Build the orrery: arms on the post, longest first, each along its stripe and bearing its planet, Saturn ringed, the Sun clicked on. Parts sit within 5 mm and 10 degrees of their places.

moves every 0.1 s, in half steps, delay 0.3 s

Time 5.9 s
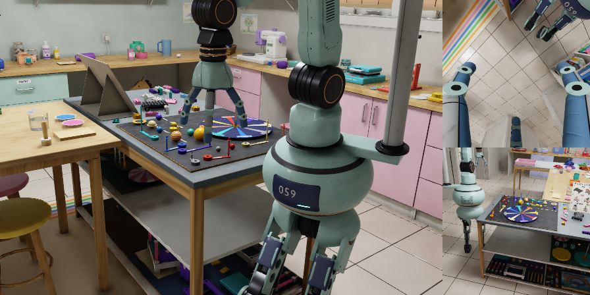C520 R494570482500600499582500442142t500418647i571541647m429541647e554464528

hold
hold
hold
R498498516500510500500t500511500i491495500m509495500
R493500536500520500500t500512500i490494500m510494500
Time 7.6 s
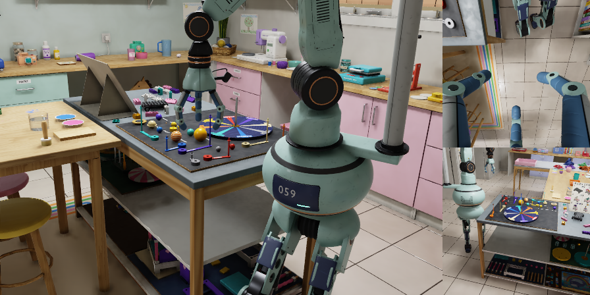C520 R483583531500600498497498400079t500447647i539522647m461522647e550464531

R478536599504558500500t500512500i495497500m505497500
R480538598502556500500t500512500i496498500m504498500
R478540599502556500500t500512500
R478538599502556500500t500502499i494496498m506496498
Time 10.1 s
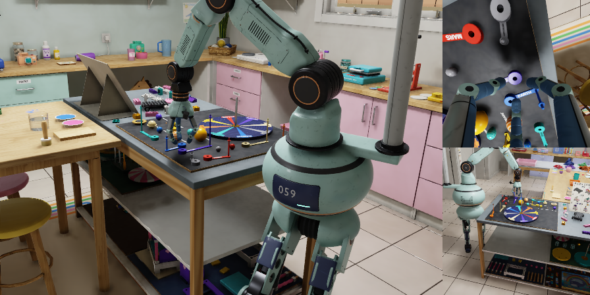C520 R464626624500600500403500524041t500471646i525514646m475514646e502499581

R504530494
R504532496
R502530498500498500500
R500526500
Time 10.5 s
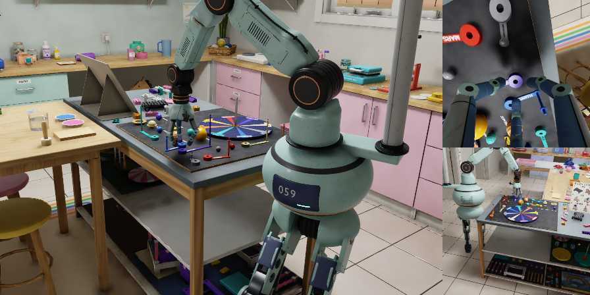C520 R464629624500600500403500524041t500471646i525514646m475514646e501500582

R500518500
R500510500
hold
hold
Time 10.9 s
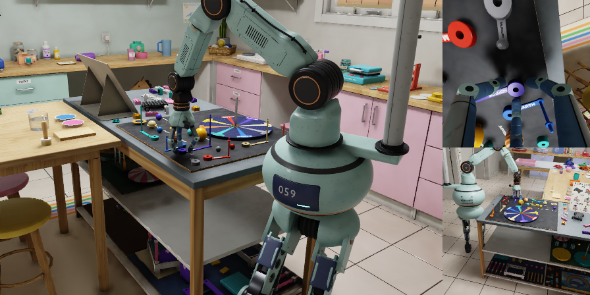C520 R465636623500600500403500523041t500471646i525514646m475514646e499504584

R500500500
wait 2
Rt500505500i497498500m503498500
hold
Rt500505500i496498500m504498500
Rt500505500i496498500m504498500
Rt500505500i496498500m504498500
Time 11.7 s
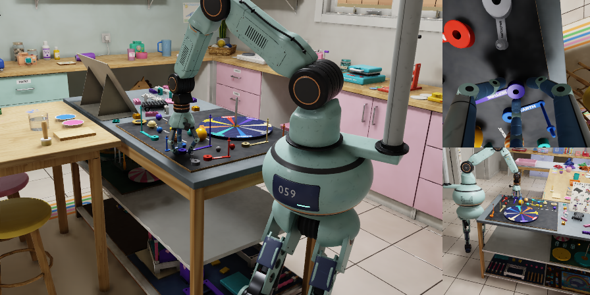C520 R465636623500600500403500523040t500472646i524514646m476514646e499504584

Rt500505500i496498500m504498500
Rt500501500i500499500m500499500
Rt500504498i495497498m505496498
Rt500508496i490494495m511493495
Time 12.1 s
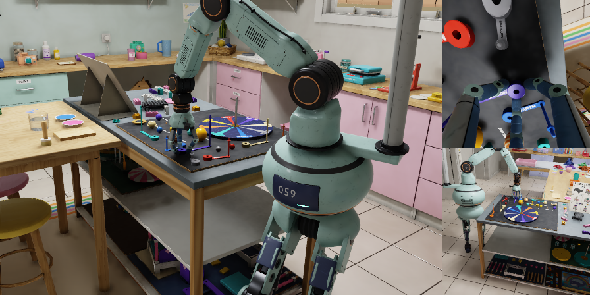C520 R465636623500600500403500523029t500479647i520512647m480512647e499504584

Rt500511495i486492493m515492493
R500494500
R502484500
R506470506
R512458516500498500500
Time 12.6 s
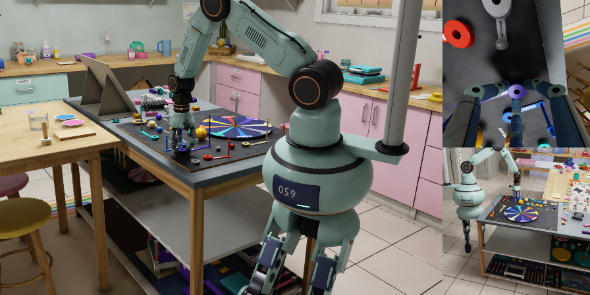C520 R464636623500600500403500523027t500480646i519511646m481511646e499504584

R521446533500496500500
R535440551500494500500
R544438565500492500500
R548440571500492498500
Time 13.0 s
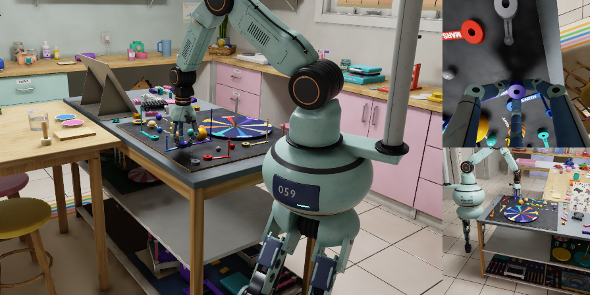C520 R466629626500600500403500522027t500480646i519511646m481511646e502500583

R546444571500492498500
R548448573500492500500
R550450573500492500500
R552452575502490498500
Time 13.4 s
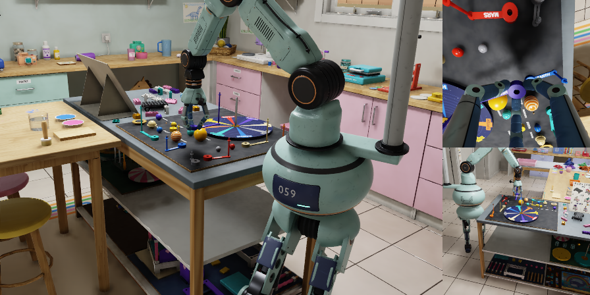C520 R476615640500600500401500517027t500480646i519511646m481511646e511494587

R552454577502490498500
R550458577500492500500
R552460577500490500500
R554462579500490500500
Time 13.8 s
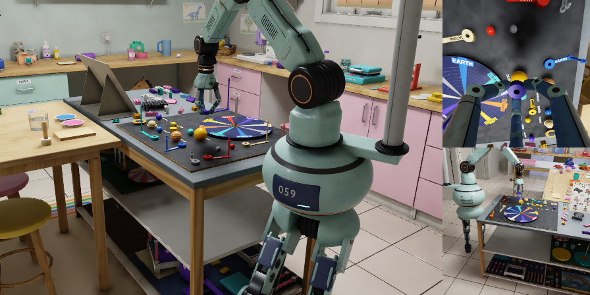C520 R487605656500600500400500510027t500480646i519511646m481511646e519492593

R554464579500490498500
R554468581502490498500
R554472581502492500500
R556478583500492500500
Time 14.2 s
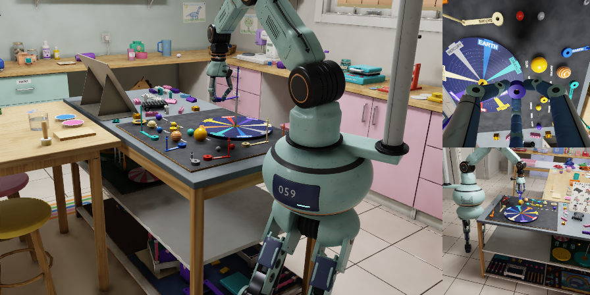C520 R498596673499600499400499503027t500480646i519511646m481511646e527493600

R552488579500490500500
R548500573502490500500
R539512557502494500500
R525524537
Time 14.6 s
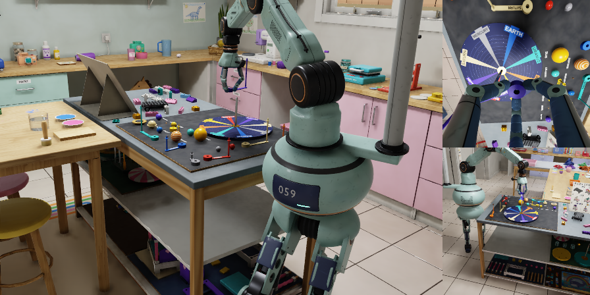C520 R510590691500600499400500495027t500480646i519511646m481511646e533500611

R512526518
R504518508
R502510502
R500504500
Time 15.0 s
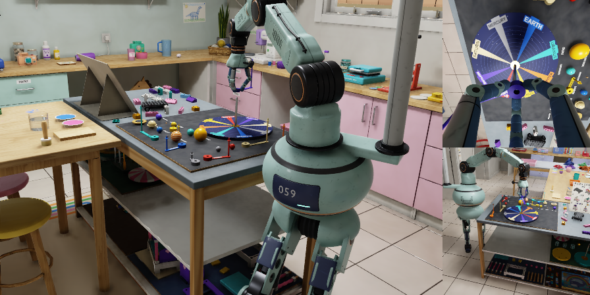C520 R518594702500600500400500492027t500480646i519511646m481511646e538511620

hold
hold
Ri487494494
hold
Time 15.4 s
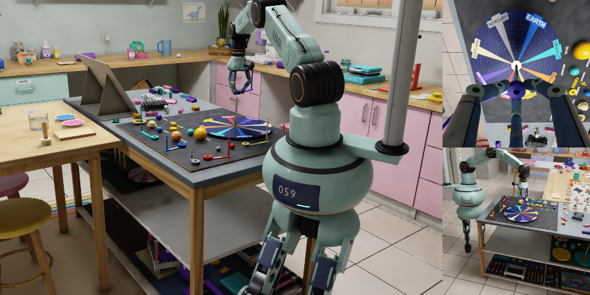C520 R518596702500600500400500492027t500480646i519511646m481511646e538512621

hold
R500506502500496500500
R500514504
R500526504500496500500
R500534502
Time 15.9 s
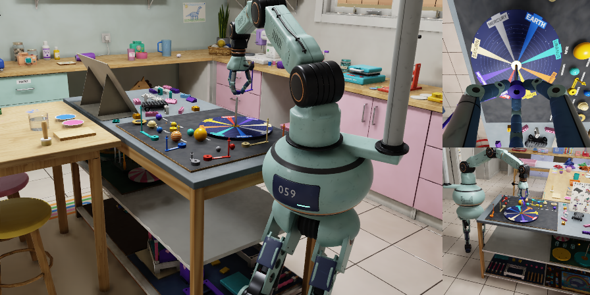C520 R518596702500600500400500492027t500480646i518511646m481511646e538511620

R500538500
R500542500
R500552500
R500560500
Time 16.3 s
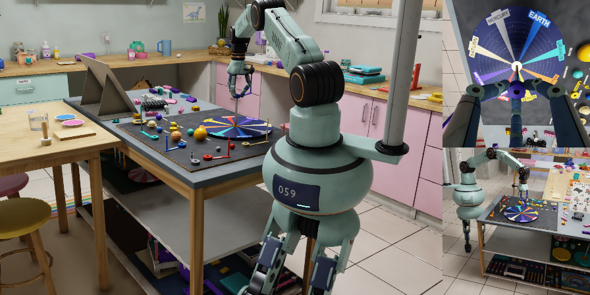C520 R518601703500600500401500489027t500480646i519511646m481511646e538514622

R500564500
R500564500
R500554502498500502500
R500540502494500504500
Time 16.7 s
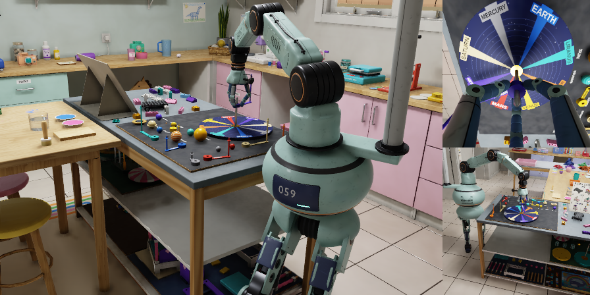C520 R518614703500600500401500489027t500480646i519511646m481511646e537520625

R500524502
R500512500
R500504500
hold
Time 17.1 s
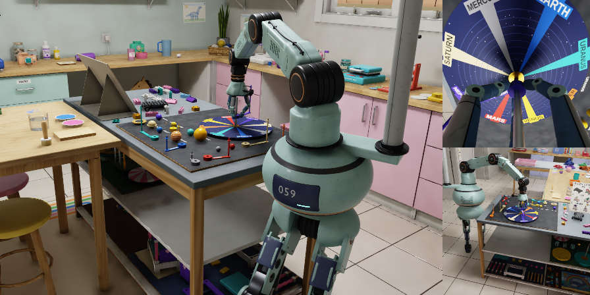C520 R518624703498600497401498489027t500480646i519511646m482511646e537527627

R500502500
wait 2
Rt500507497i490494496m510494495
Rt500502499i497498499m504498499
Rt500499500i501501500m499501500
Rt500497500i503502500m497502500
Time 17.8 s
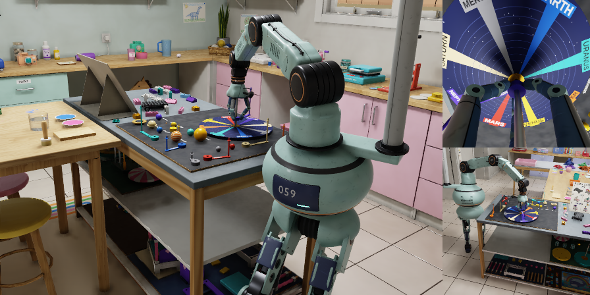C520 R518625703498600497401498489027t500480646i519511646m482511646e537527627

Rt500495500i504503500m496502500
Rt500493500i506503500m494503500
Ri503502500m496502500
hold
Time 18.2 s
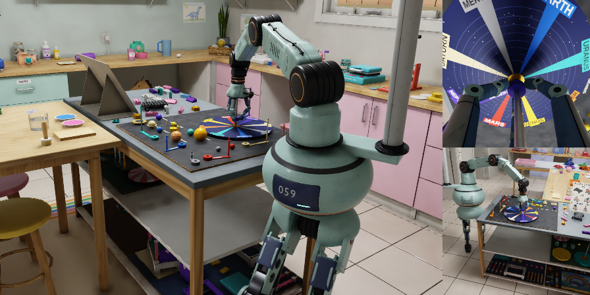C520 R518625703498600497401498489032t500477646i521513646m480513646e537527627

Rm499500500
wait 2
R500484500
R500462500
R500440500
